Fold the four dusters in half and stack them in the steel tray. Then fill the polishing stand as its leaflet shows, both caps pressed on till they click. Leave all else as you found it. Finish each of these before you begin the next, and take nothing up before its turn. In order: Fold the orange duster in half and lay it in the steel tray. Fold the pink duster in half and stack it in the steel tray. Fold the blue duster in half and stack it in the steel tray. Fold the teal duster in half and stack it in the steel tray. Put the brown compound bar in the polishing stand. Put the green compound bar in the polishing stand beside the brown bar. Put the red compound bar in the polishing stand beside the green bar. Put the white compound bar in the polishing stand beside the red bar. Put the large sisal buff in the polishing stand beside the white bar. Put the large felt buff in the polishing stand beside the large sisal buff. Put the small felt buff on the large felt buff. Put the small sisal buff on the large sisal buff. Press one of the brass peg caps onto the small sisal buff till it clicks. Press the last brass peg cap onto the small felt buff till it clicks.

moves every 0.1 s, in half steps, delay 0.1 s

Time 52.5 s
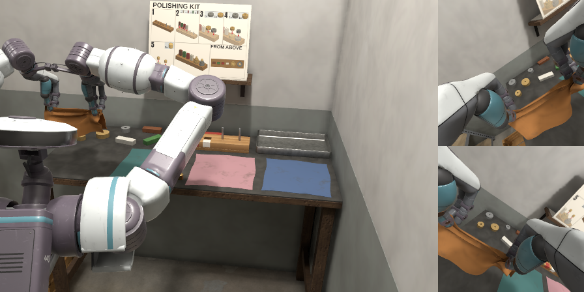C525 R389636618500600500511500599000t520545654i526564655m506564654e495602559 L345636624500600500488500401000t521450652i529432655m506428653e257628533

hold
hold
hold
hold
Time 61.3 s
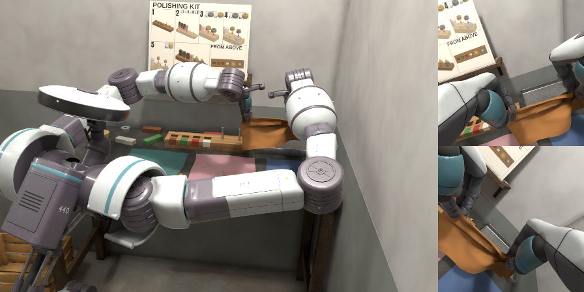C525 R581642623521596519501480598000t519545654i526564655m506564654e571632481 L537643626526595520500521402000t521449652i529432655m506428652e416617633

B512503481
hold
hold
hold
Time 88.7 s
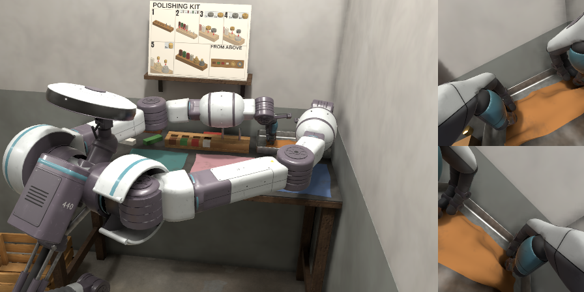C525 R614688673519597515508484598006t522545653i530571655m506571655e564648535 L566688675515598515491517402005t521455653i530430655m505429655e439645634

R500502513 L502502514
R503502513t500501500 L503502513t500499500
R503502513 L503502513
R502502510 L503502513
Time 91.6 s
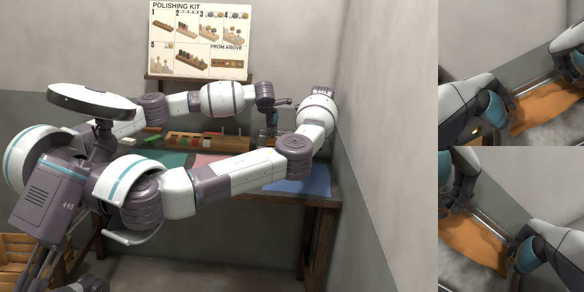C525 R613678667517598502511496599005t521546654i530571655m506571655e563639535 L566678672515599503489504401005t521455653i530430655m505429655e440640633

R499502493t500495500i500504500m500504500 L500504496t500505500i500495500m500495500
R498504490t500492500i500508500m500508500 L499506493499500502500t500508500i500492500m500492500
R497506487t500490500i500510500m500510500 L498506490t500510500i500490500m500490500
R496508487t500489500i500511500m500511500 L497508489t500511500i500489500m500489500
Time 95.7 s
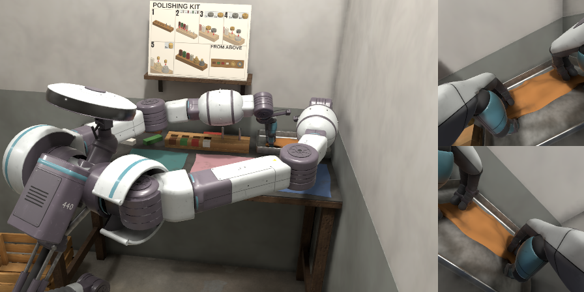C525 R612688662518598501511497599029t521534654i530583655m506583655e566644529 L565688668514599502489503401034t521469653i530415655m506414654e439646635

Rt501505500i500495500m500495500 Lt500496500i500505500m500504500
Rt501505500i500495500m500495500 Lt500496500i500505500m500504500
Rt501505500i500495500m500495500 Lt500496500i500505500m500504500
Rt500505500i500495500m500494500 Lt500496500i500505500m500504501
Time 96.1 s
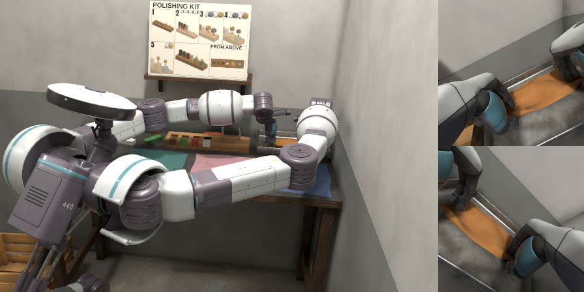C525 R612688662518598501511497599018t521539654i530577655m506577655e566644529 L565688668514599502489503401023t521464653i530421655m506420654e439646635

Rt500506500i500495500m500494500 L502506501t500495500i500505500m500503501
Rt500506500i500494500m500494500 Lt500495500i500505500m500504501
R502506501t500506500i500494500m500494500 L501504498t500495500i500505500m500504500
Rt500506500i500494500m500494500 Lt500495500i500505500m500504501
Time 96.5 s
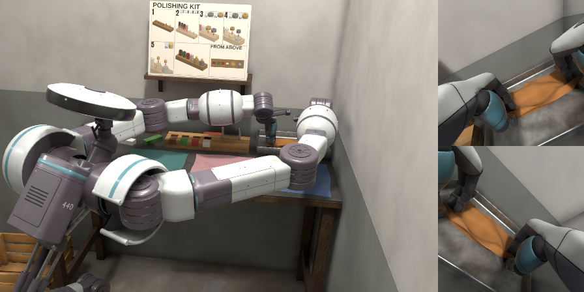C525 R612688662518598501511497599006t521545654i530572655m506570655e566644529 L565688668514599502489503401013t521459653i530427655m506425654e439646635

Rt500507499i500493499m500494499 L502506501t500495500i500505500m500505500
Rt500508499i500492499m500493499 Lt500494500i500506500m500505500
R503506499t501509498i500495499m500497499 Lt500494500i500506500m500505500
Rt501518494i500490496m501495497 L500506500t500497499i500507499m500501500
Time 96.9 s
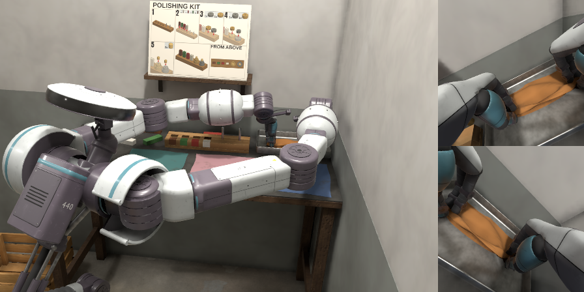C525 R612688662518598502511496599001t521545655i530568656m505565655e566644529 L565688668514599502489503401005t522456654i530432655m506429655e439646635

Rt502527491i499484494m501492496 L500506500t500495499m500501500
Rt503529490i499483493m501491496 Lt501486496i500508497m500504498
Rt503528490 Lt502478493i499511495m500507497
R502506501 Lt502473490i499515493m500509496
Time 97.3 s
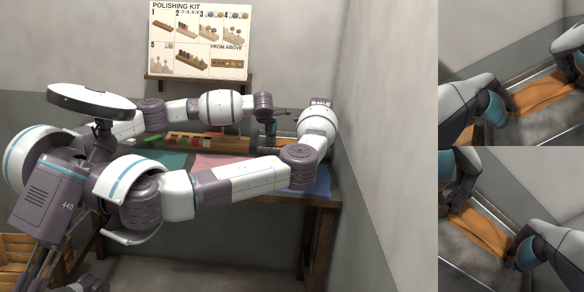C525 R612688662518598502511496599000t521547655i530566655m506565655e566644529 L565688668514599502489503401002t522455654i530435655m506429655e439646635

L501504503i499515494
L501504503t502475491
hold
hold
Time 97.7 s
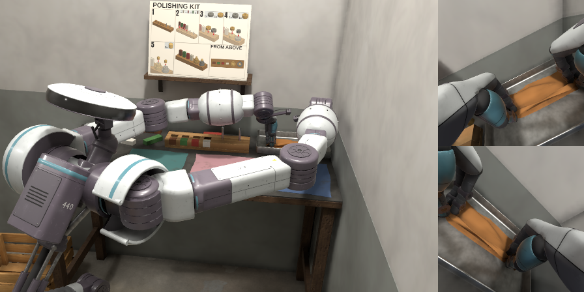C525 R612688662518598501511497599000t521547655i530566655m506565655e566644529 L565688668514599502489503401000t522454654i530435655m505433653e439646635

hold
R503504499 L499506502
hold
R502506501
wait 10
R502500501502500501500 L500500500502500501500
R500492500504500500500 L500494500
R501484498505500498500 L500486500504498500500
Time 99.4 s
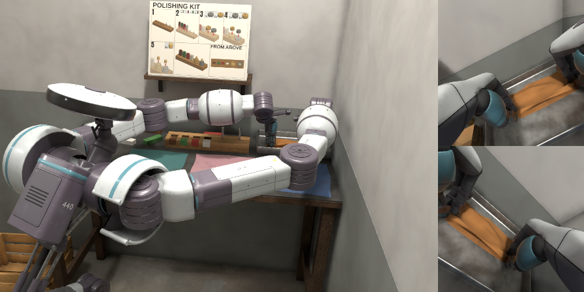C525 R612688663518598502511496599000t521547655i530566655m506565655e566644529 L565688668514599502489504401000t522453654i530435655m505433653e439646635

R501474498507498499500 L500478500508498497500
R500468500509498500500 L501470498510500498500
R500466500512498499500 L500466500512498499500i499516493
R500466500510498498500 L501466498510498498500
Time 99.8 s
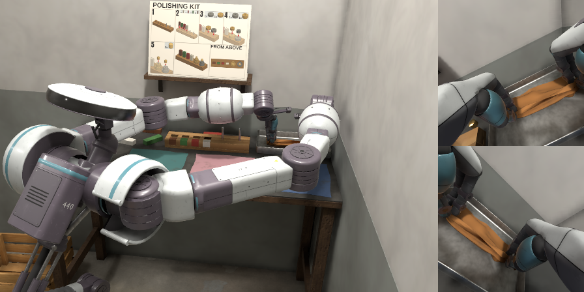C525 R612682663518598508510490599000t521548655i530566655m506565655e567643526 L565682668516598508490510401000t522452654i530435655m506435652e438644635

R501464498509498500500 L499466497508498497500
R500464500509498500500 L498464499508500497500
R499464497507500499500 L500464500507500499500e499474497
R499464497505500498500 L501466498507498499500
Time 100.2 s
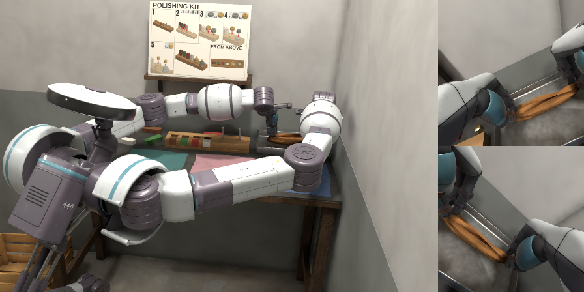C525 R612674663519597515508483598000t521548655i530566655m506565655e568641522 L565675668517597515491516402000t522452654i530435655m506435652e438641635

R501464498507498499500 L499466497507498499500
R501466498507498499500e503500490 L499466497507498499500
R501466498507498499500 L501466498505500498500
R501466498507498499500 L501466498505500498500
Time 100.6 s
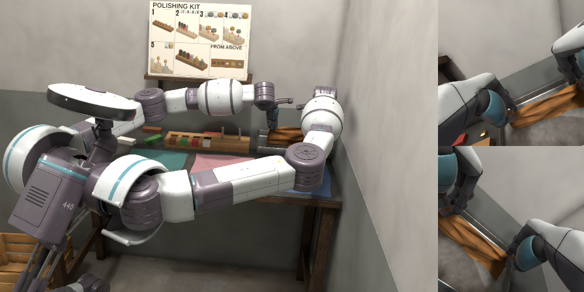C525 R612666663520596520507478597000t521548655i530566655m506565655e569640520 L565667668518596520493521403000t522452654i530435655m506435652e438636634

R499464497505500498500 L498464499507498499500
R499464497505500498500 L500464496507498499500e501478494
R499464497507498499500 L500464496507500499500e498474495
R500466496507498499500 L499466497507500499500
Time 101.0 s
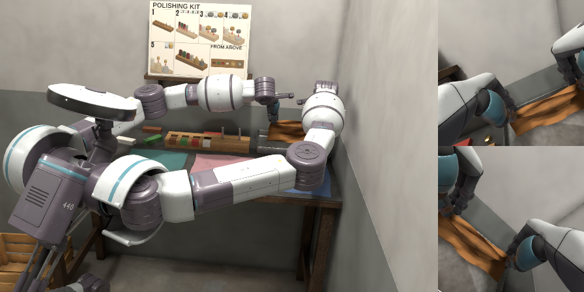C525 R612659662520595524506474596000t521548655i530566655m506565655e569638519 L565659668519595525494526404000t522452654i530435655m506435652e439632633

R500464496507498499500 L499464497506498496500
R500466496507500499500 L500466496505498498500
R501466498507500499500 L501466498507498499500
R501464498505498498500e500498496 L502464496507498499500
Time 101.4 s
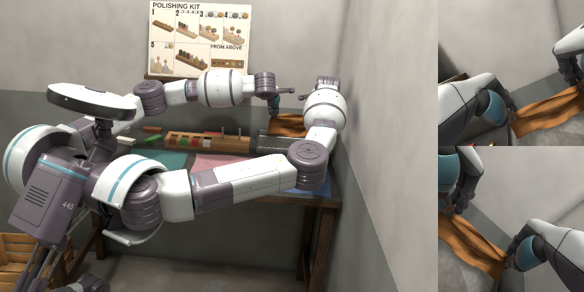C525 R612651662521593530505469595000t521548655i530566655m506565655e570636516 L565651667520594529495531405000t522452654i530435655m506435652e438628632

R499464497505498498500 L500464496505500498500e498478495
R500470496505498498500 L499468497505500498500
R498470495507500499500 L498470499505500498500
R499482497504500500500 L500482496504500500500
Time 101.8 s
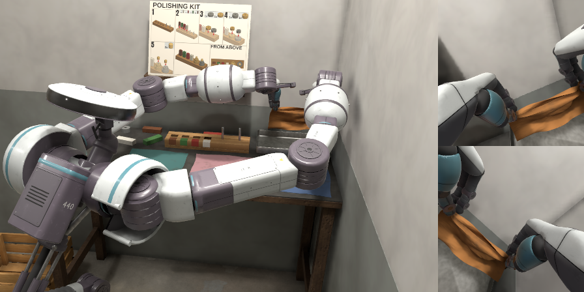C525 R612644661522592534504465593000t521548655i530566655m506565655e570634515 L565644667521592534496535406000t522452654i530435655m506435652e439624631

R501488498 L501486498503498499500
R500494500
hold
hold
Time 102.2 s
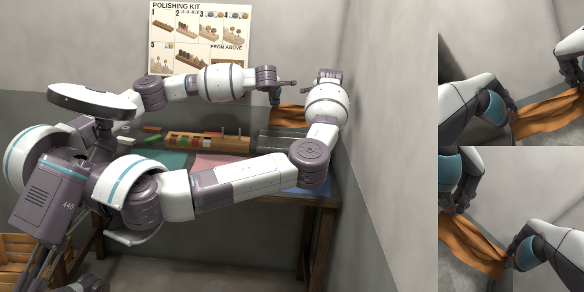C525 R612641661522591535504463593000t521548655i530566655m506565655e570634514 L566641667521591535497537407000t522452654i530435655m506435652e439622630

hold
hold
hold
hold
